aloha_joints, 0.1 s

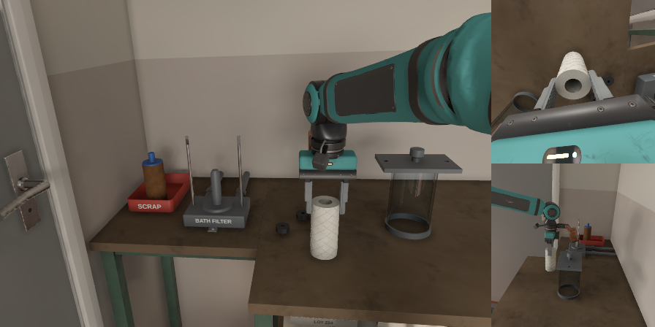R joints 21 -16 120 0 76 17, 457 -156 113, 0 0 -100, 62 79 0, 57. Camera -50 324 469, 81 -47 -35, -51 -86 -4
[0.374, -0.276, 2.088, -0.002, 1.332, 0.290, 0.52]

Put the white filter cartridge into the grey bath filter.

[0.373, -0.280, 2.080, -0.004, 1.336, 0.291, 0.43]
